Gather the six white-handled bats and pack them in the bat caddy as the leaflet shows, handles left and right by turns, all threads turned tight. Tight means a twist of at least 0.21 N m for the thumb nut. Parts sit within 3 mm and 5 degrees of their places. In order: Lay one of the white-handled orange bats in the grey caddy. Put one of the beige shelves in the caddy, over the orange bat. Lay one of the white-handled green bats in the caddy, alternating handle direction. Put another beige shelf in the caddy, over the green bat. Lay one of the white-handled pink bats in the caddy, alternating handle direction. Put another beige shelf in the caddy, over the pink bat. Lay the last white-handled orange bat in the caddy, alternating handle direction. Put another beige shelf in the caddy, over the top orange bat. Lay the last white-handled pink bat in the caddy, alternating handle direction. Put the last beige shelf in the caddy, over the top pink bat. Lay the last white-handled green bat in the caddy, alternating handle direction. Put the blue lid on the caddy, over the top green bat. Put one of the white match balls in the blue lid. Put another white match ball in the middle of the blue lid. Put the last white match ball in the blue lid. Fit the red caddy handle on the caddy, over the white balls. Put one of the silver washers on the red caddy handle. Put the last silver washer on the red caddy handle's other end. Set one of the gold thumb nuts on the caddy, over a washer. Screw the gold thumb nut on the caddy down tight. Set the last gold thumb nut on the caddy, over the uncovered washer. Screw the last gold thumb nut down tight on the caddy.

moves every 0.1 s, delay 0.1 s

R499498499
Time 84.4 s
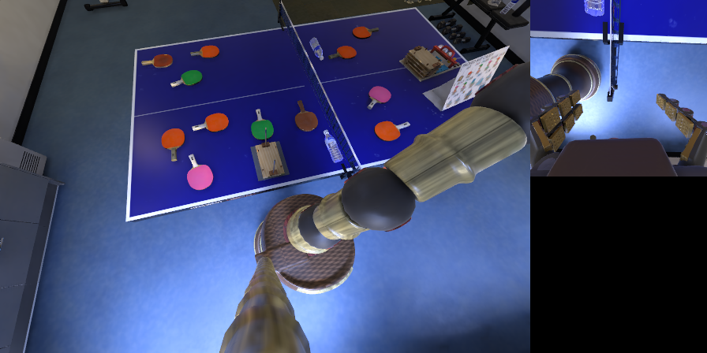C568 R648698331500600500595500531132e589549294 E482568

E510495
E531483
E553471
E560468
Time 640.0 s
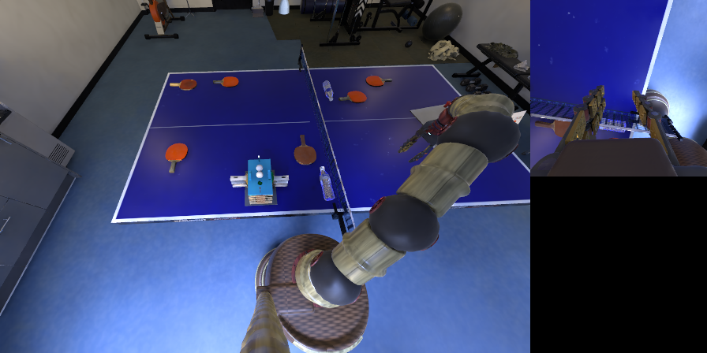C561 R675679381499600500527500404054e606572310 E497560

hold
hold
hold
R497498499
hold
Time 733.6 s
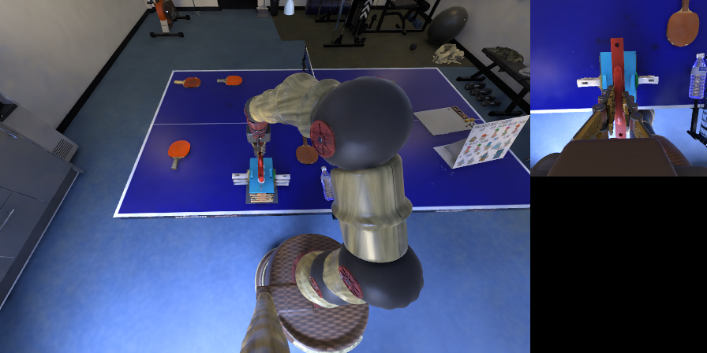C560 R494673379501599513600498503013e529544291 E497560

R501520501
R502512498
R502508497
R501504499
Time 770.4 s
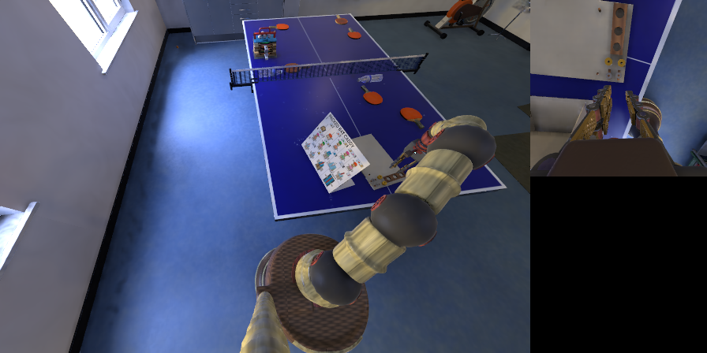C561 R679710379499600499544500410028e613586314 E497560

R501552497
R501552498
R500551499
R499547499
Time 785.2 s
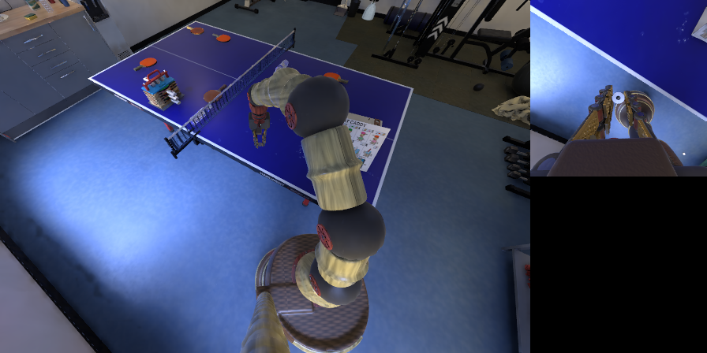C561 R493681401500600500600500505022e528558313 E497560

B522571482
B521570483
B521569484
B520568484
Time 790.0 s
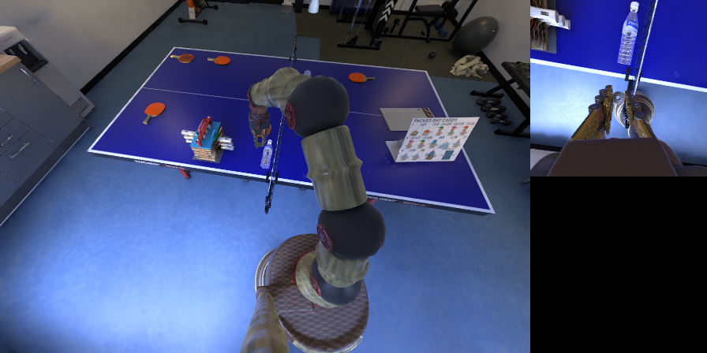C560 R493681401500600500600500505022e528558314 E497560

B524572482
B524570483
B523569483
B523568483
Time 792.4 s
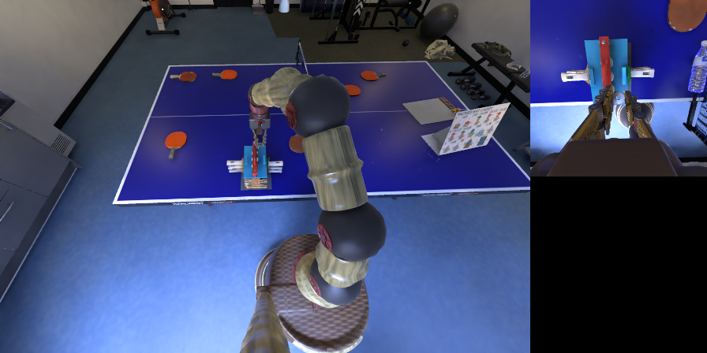C561 R494681400500600500600500505022e525557314 E497560

B517507500
B524509500
B529511500
B531513500
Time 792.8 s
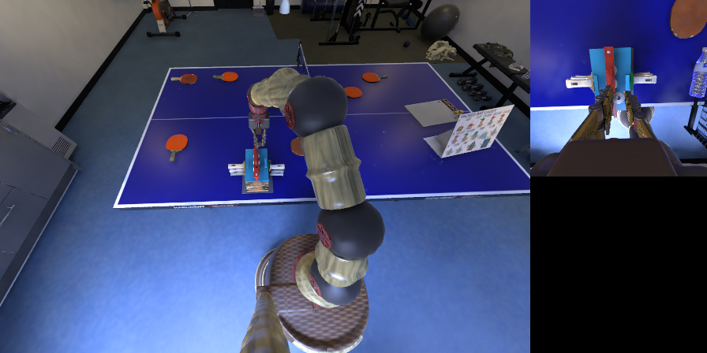C560 R493681402500600500600500505022e524558315 E497560

B531513500
B529511500
B525509500
B518507500
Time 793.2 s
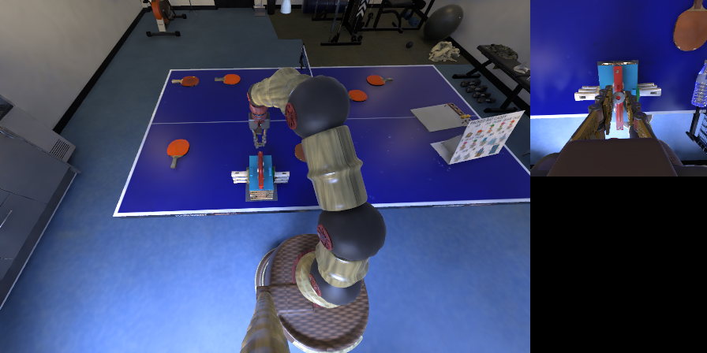C561 R494681400500600500600500505022e526558312 E497560

B511505500
hold
hold
hold
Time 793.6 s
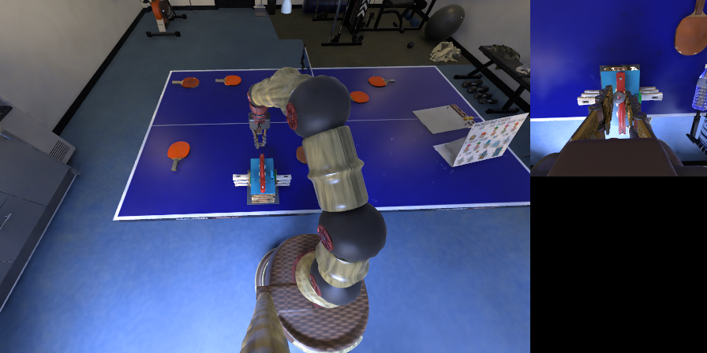C561 R494681399500600500600500505022e525557313 E497560

hold
hold
hold
hold
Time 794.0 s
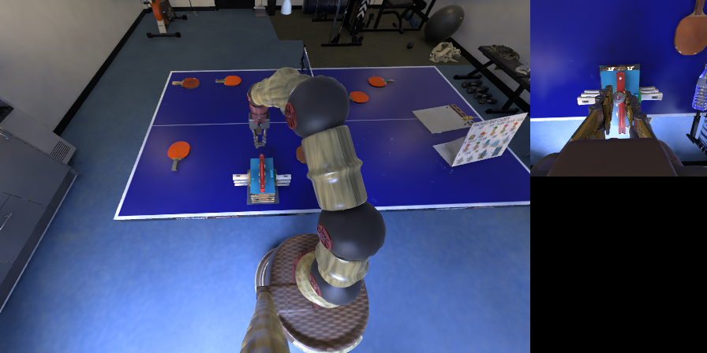C561 R493681401500600500600500505022e524558314 E497560

hold
R502503499
R503509501
R503518503
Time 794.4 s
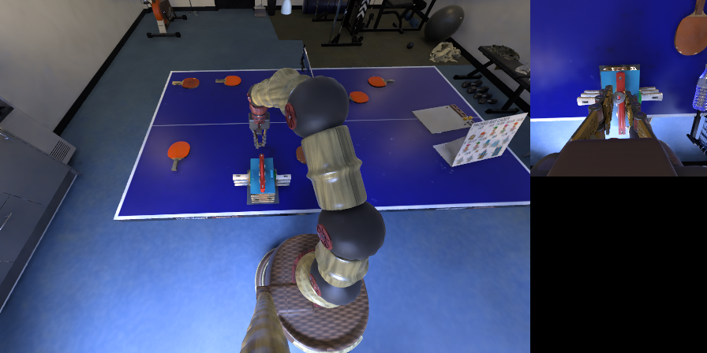C560 R494682401500600500600500505022e524558315 E497560

R504525504
R504532504501501500500
R505534503
R504528501
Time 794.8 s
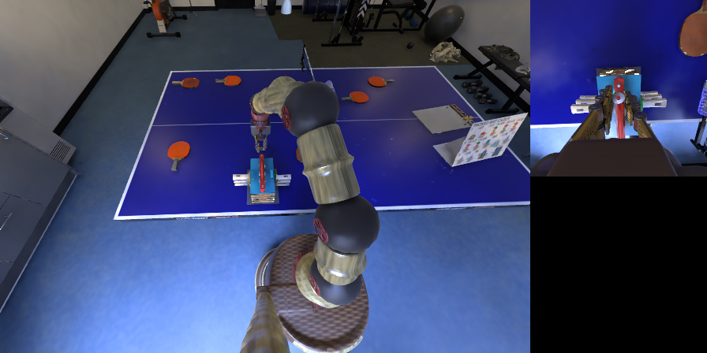C561 R495695403500600500600500504022e523564320 E497560

R502520500
R501513499
R501509498
R501504499
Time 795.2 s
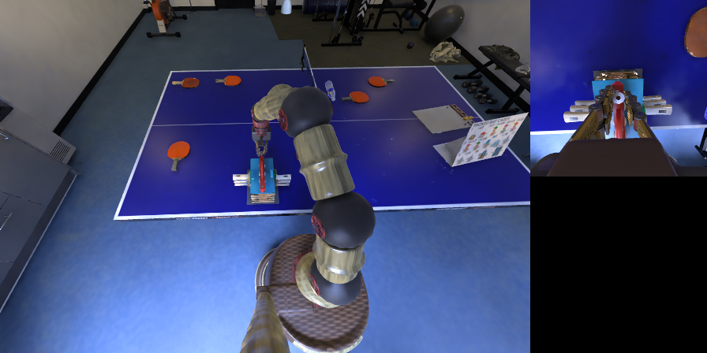C561 R495704403500600500600500504022e522569324 E497560

hold
hold
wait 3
R501499499
R500500499
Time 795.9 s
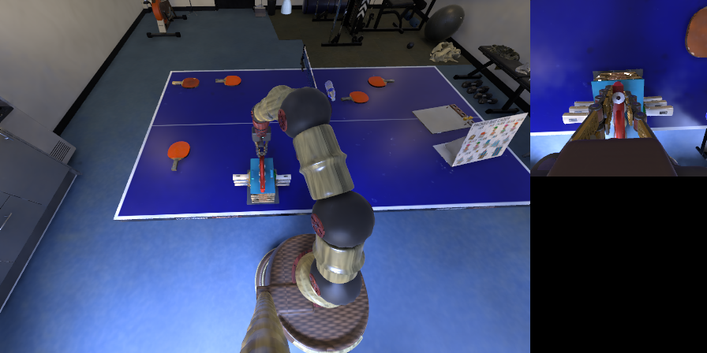C561 R495705403500600500600500504022e522569324 E497560

R500501500
R500502500
R501503500
R501503499
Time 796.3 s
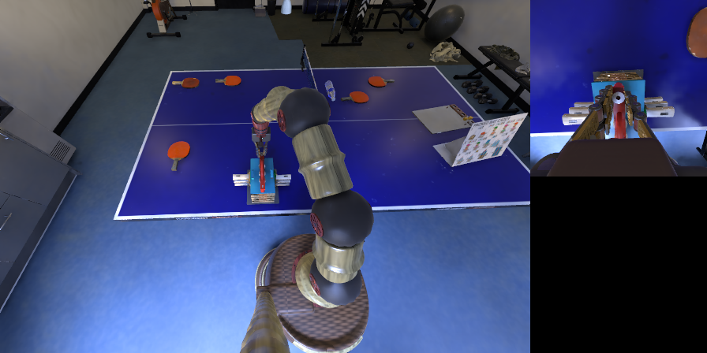C561 R495706404500600500600500504022e522570325 E497560

R501503499
R501504499
R501504499
R501503499
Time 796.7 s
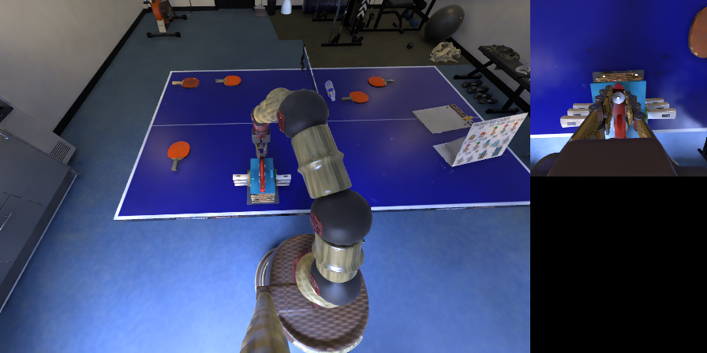C561 R495709404500600500600500504022e521572326 E497560

R501498499
hold
hold
hold
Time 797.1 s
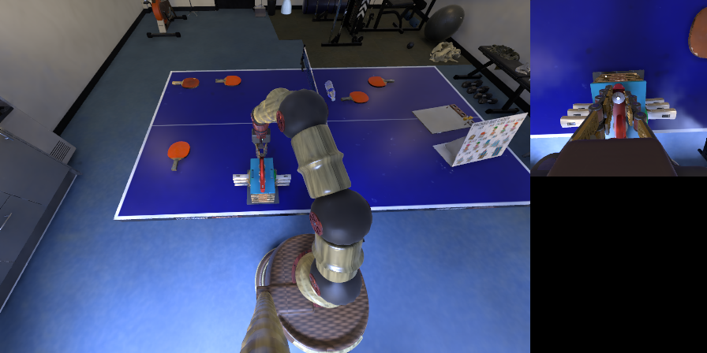C561 R495709404500600500600500504022e521572326 E497560

hold
hold
R501498499500500500510
hold
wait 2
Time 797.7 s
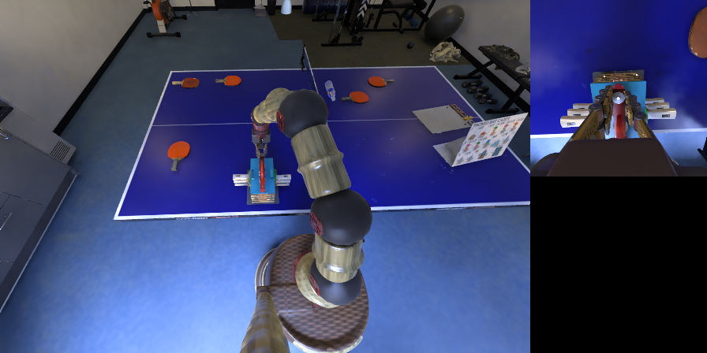C561 R495709404500600500600500504023e521572326 E497560

hold
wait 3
R501498498
R501497497500502500500
R501497497500511500500
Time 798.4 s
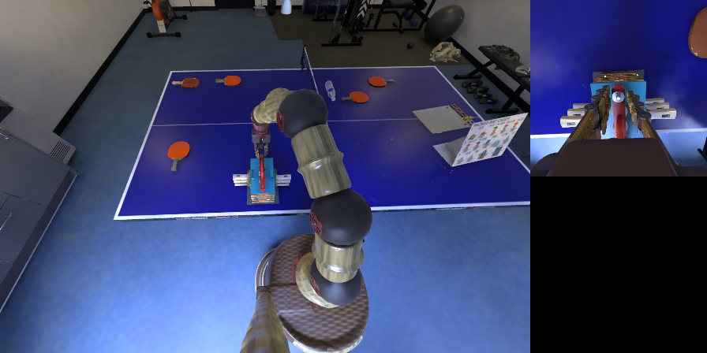C561 R495709403500600500600500504032e521572326 E497560

R501497498500522500500
R501498499500536500500
R501498499500547500500
R501499499500551501500
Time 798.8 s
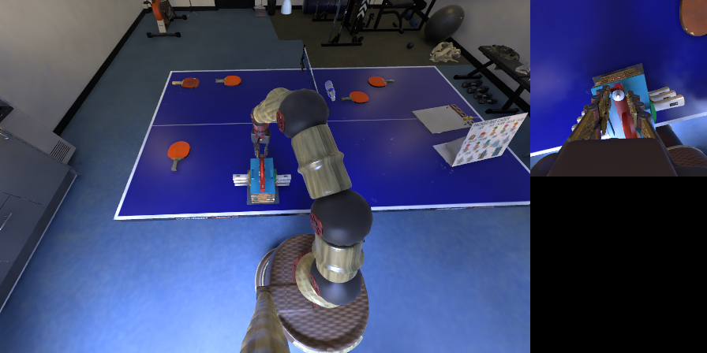C561 R495708403501600500596499472032e521571326 E497560

R501498499501552501500
R501498499500553500500
R501498499500551500500
R501499499500541500500
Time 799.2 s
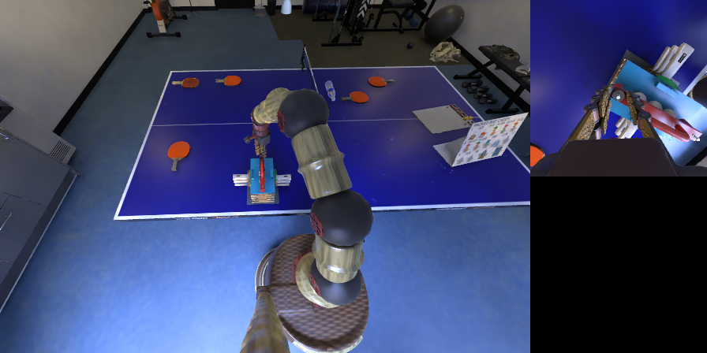C561 R495708403500600500548500413032e521571326 E497560

R501498499500529500500
R501498499500516500500
hold
hold
